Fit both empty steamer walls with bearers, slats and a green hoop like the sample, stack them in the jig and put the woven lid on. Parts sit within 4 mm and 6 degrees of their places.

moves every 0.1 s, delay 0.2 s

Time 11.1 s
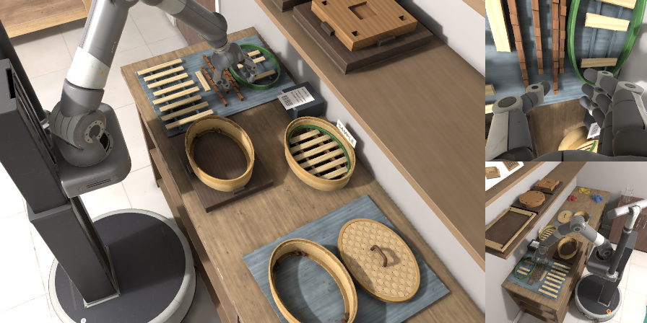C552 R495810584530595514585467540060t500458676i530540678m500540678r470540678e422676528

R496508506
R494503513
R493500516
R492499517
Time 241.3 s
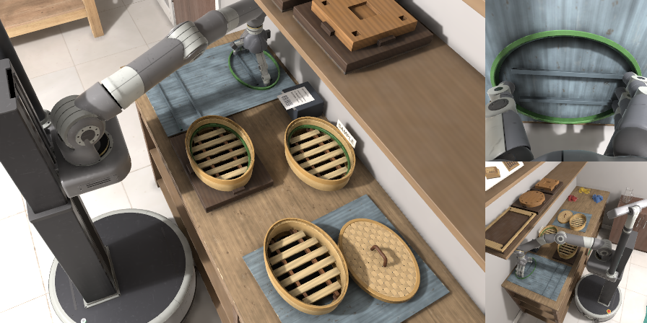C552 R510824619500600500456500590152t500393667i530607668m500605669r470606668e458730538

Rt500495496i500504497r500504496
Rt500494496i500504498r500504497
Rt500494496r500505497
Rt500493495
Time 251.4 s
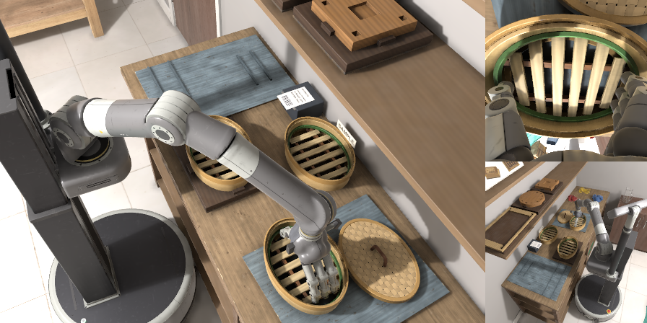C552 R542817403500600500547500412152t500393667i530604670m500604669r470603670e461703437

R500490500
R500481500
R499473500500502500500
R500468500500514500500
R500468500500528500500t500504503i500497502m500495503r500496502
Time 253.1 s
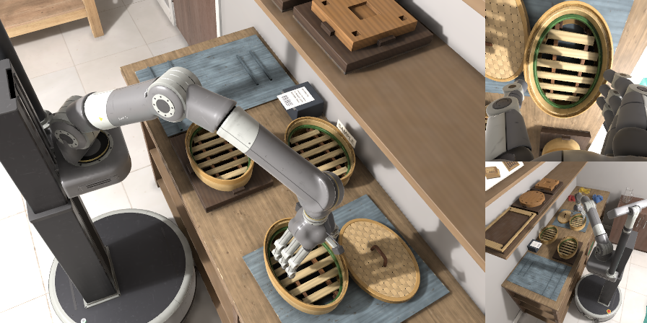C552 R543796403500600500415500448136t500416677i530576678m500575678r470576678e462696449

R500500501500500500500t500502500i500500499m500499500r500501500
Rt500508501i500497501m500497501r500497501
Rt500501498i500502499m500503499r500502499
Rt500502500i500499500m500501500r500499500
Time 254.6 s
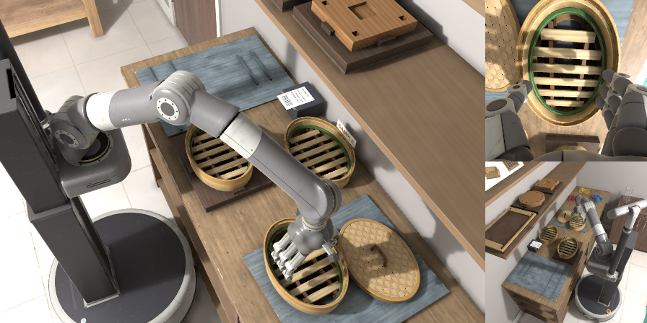C552 R543805403500600500411500454127t500424676i530574678m500574678r470575678e464700449

R500507500
Rt500496500i500504500m500504500r500504500
Rt500488500i500510500m500510500r500509500
Ri500510500m500510500r500509500
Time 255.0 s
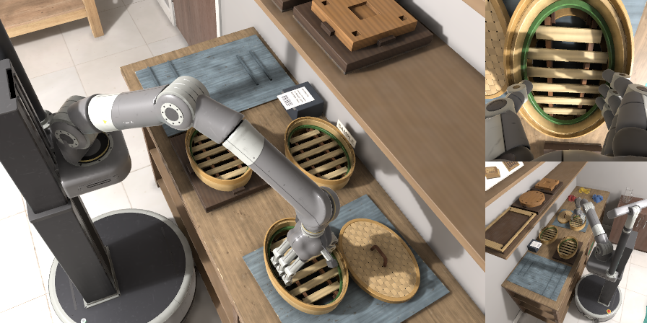C552 R543811403500600500411500454127t500424676i530574678m500574678r470575678e465702449

Rt500492500i500507500m500507500r500507500
Rt500492499i500505499
Rt500491498i500506498r500507499
Rt500491497i500507498m500501499r500507498
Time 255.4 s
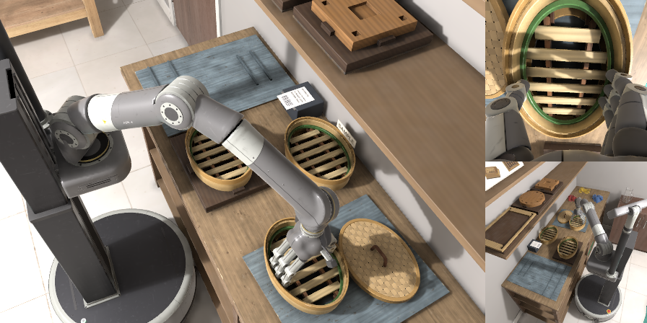C552 R543811403500600500411500454144t500418677i530582679m500585679r470581679e465702449

Rt500490496m500502499r500508498
Rt500488495i500508497r500509497
Rt500487494i500509496r500510496
Rt500486494i500510496r500511496
Rt500484494r500512496
Rt500483493i500511496r500512495
Ri500512496m500502499r500513495
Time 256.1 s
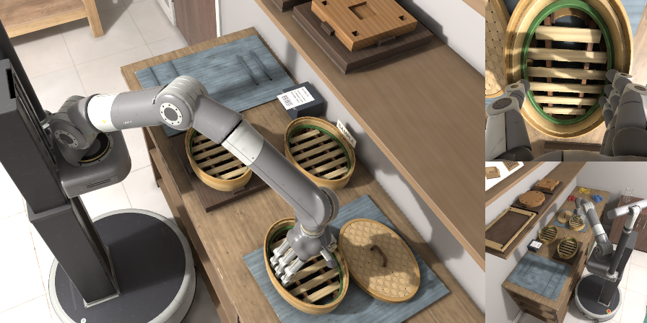C552 R543811403500600501411501454144t500418677i530582679m500585678r470582680e465702449

Ri500513495r500514494
Ri500514495r500515494
R500500500r500516494
R500499500i500515495m500503499r500517494
R500496500i500516494
R499492501499500501500r500518493
R498481504i500516493
R495472510r500518492
R487468521499501499500i500517493r500519492
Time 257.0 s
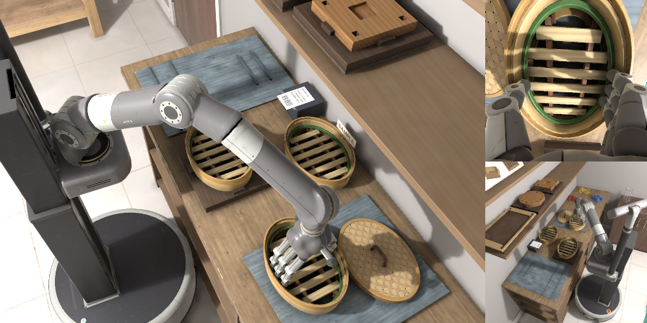C552 R543809403500600500411500454144t500419677i530583679m500586678r470583679e465701449

R479469532i500517493
R474472541499500500500i500517493m500501500r500520492e472459525
R473476543499500500500i500518493
R473479543499500500500r500520491
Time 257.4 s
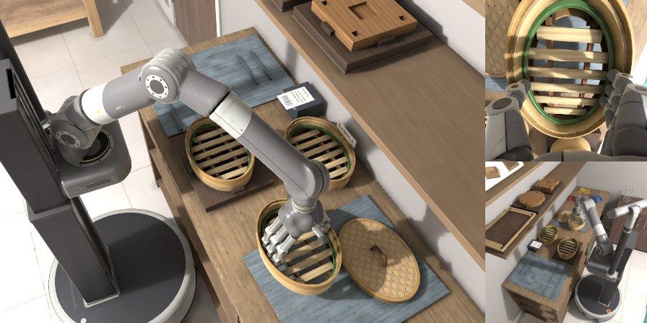C552 R536796414502600499411501455144t500420678i530584679m500587678r470584679e458688457

R472480544499500500500i500517492m500499500r500520491
R472482545499501500500i500517492m500498500
R472483545499501500500r500520491
R472485544499500501500t500479492
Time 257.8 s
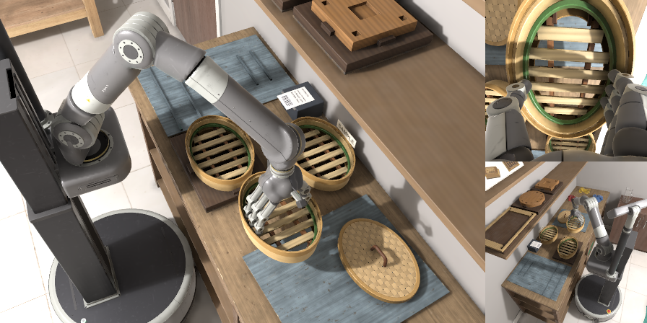C552 R524788433503600497411502455143t500421678i530585678m500587678r470585678e444673468

R472486545499500501500t500478492i500517493r500520491
R472487545499500500500
R472487546499500500500
R472488546499500500500t500477492i500517493r500520491
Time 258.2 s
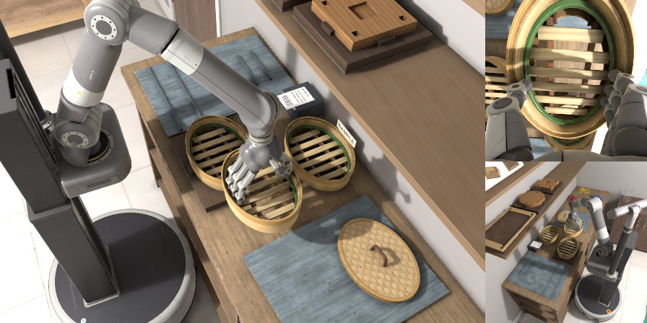C552 R512782453504600495410502456141t500422678i530586678m500586678r470585678e428663477

R472490546499501500500
R471492546499501500500t500476491r500521491
R471493546499500500500
R472495546499500500500t500475490i500517493
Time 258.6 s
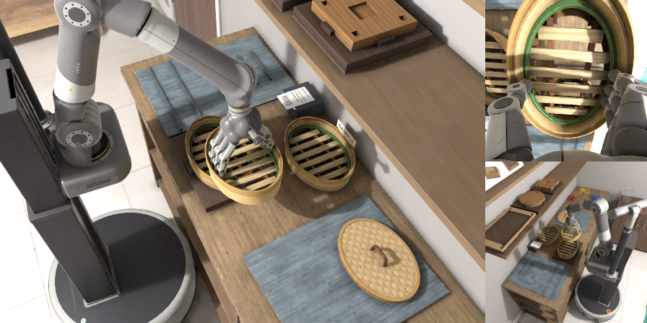C552 R499777473506600493410502457141t500422678i530586678m500586678r470585678e413657481

R472498545499500500500
R473503542499500500500t500474489r500521490
R477508537499500500500t500473489
R485511526i500518493
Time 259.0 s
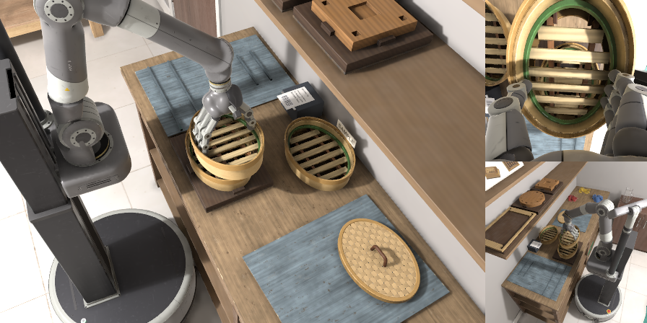C552 R488776490507599491410502457141t500422678i530586678m500586678r470585679e401654481

R492512514t500472489
R496508505t500472488i500518492r500522490
R499502501t500472488
Rt500472488i500519491
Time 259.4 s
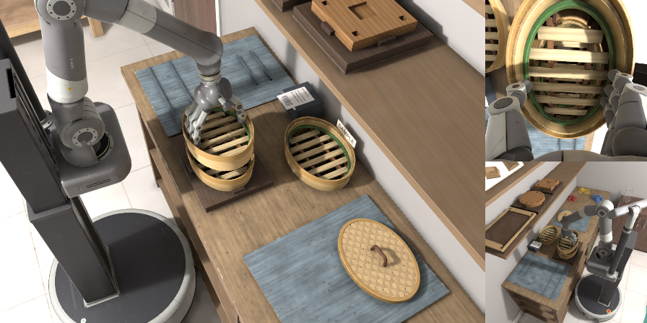C552 R480782502507599489410502457142t500421678i530585679m500586678r470585679e400654483

Rt500471487r500523489
hold
Rt500470487i500520491r500524489
Rr500525489
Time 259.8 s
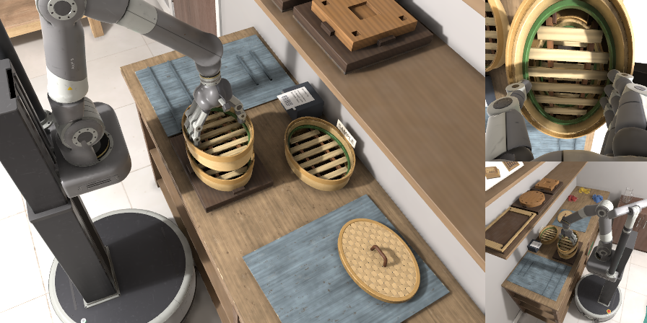C552 R480782502507599490410502457142t500420678i530584679m500586678r470584679e400654483

Ri500521490
Rt500470487
Ri500522490r500526488
R500500500i500522490r500527488
R500504501
R500509501499500500500t500469486i500523489r500528487
R500509501
R500506501
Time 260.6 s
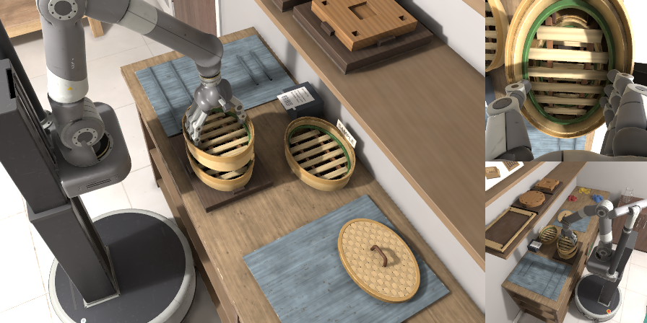C552 R480783502507599490410502457143t500420678i530584679m500586678r470584679e401654484

R499502501i500524489r500529486
R498501502t500468486
R498501503501500501500r500529485
R499502502502500501500t500468485i500525489r500530485
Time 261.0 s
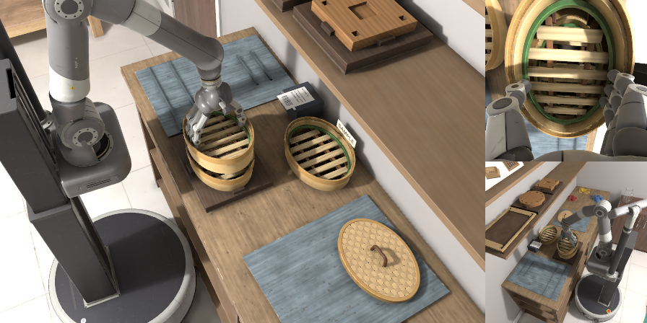C552 R480786503507599489410501457143t500420678i530584678m500586678r470584679e403655485

R501503499503500501500
R501505497504500502500t500467485
R501506497504500502500t500466484i500525489r500530485
R501505497504500502500
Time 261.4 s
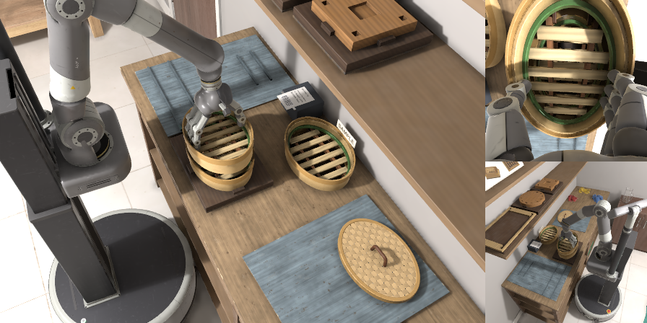C552 R480787503506599491410501457142t500420678i530585678m500586678r470584679e404655485

R501505496504500502500t500465484r500531485
R501505495503500501500i500526488r500531484
R501502497502500501500t500464483
Rr500531484
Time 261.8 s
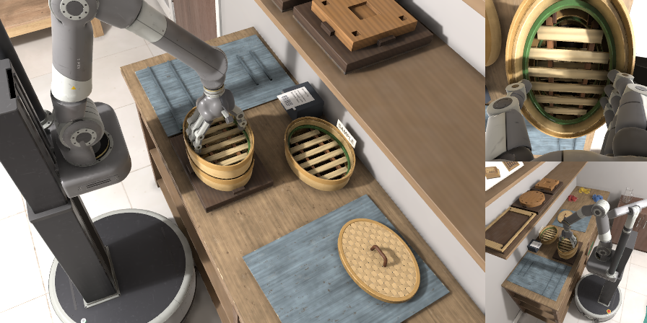C552 R480791502502600498410501457142t500421678i530585679m500586678r470585679e407656485

Rr500532483
Rt500463482
Ri500527487
Rt500462481r500533483
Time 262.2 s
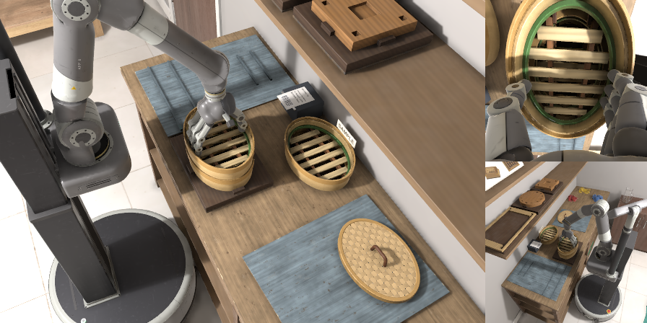C552 R481791501501600500410501457142t500421678i530585679m500586678r470584679e408656485

hold
Rt500461481
Rt500481491i500512494m500495500r500514493
Rt500494496i500494498m500488500r500495498
Rt500497498i500491499m500494500r500492500
Rt500501499i500495500m500495500
Rt500503500i500495501r500494501
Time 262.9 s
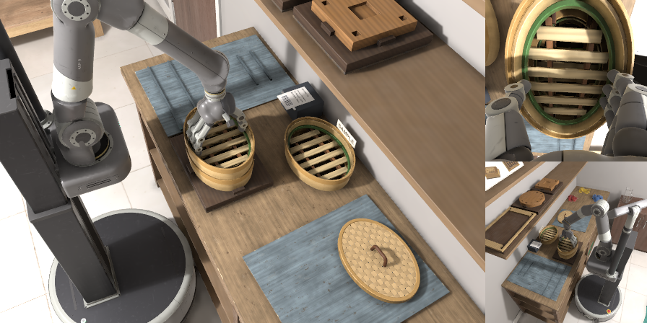C552 R481791501501600500410501457139t500420677i530584678m500582678r470583678e408656485

Rt500503500
Rt500503500r500498500
Rt500503501i500498500m500497500r500498500
R500499500t500511502i500493501m500493501r500493501
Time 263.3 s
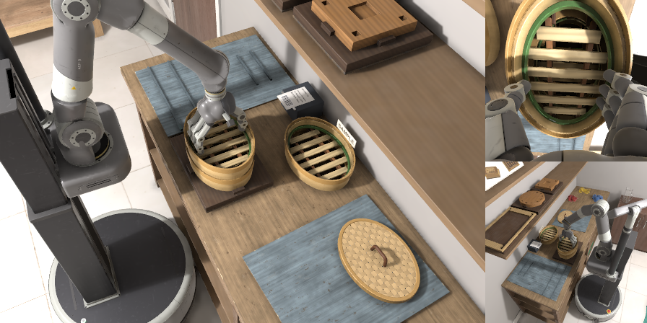C552 R481791501501600500410501457131t500421676i530575678m500575678r470575678e408656485

R499491500t500502500i500499500m500499500r500499500
R499483499t500499499i500502500m500502500r500502500
R500478499
R501478500
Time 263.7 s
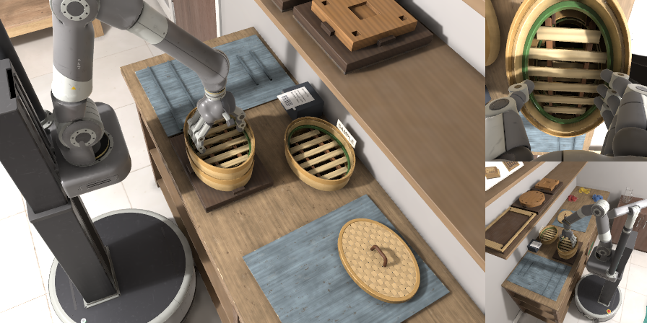C552 R481789501501600500410501457120t500427677i530571679m500571678r470571678e407655485

R500486500
hold
hold
hold
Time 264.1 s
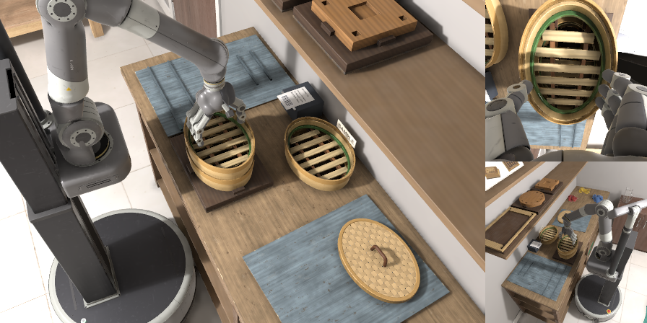C552 R480781501501600500410501457127t500424676i530574679m500574678r470574678e401654482

Rr500501500
Rt500497501i500508499m500503500r500509499
Rt500494502i500525494m500508501r500520496
Rt500489501i500533489m500513500r500536488
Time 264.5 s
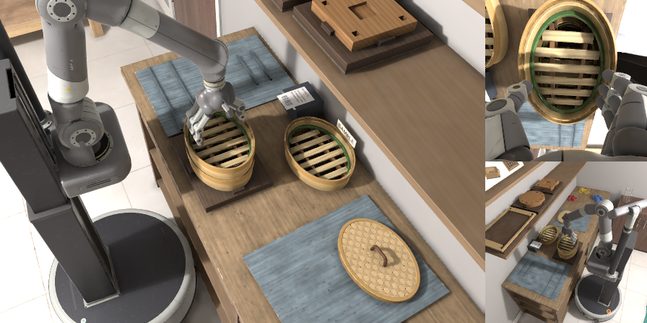C552 R480781501501600500410501457127t500424676i530574679m500574678r470574678e401654482

Rt500490501i500537482m500513500r500535485
Ri500527484r500525486
Rt500494499r500513491
Ri500506495r500508493
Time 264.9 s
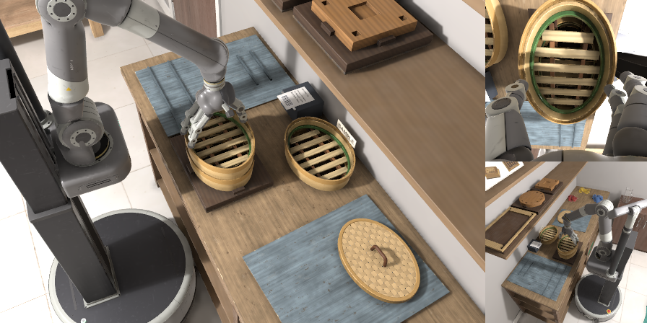C552 R480781501501600500410501457147t500415677i530603671m500585678r470603671e401654482

hold
R500498500t500503500m500495500
R500490500t500512500m500488500
R500483500
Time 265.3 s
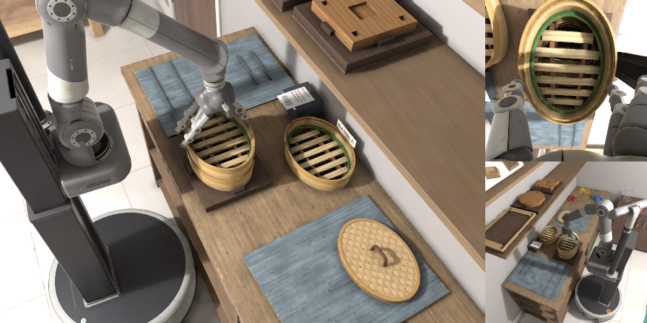C552 R480781501501600500410501457152t500407676i530624657m500591678r470623658e401654482

R500487500t500509499m500490499
Rt500507499m500490499
Rt500507499m500489499
Rt500507500m500488500
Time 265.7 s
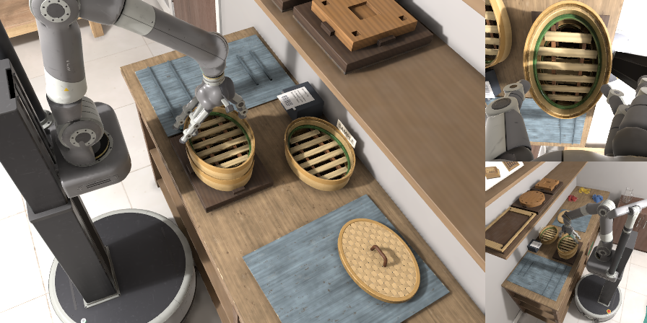C552 R480776501501600500410501457135t500420677i530625657m500577679r470624657e398654481

Rt500507499m500488500
Rt500507499m500487500 B500500502
Rt500508500m500488500 B499500506
Rt500508500m500488500 B499500513
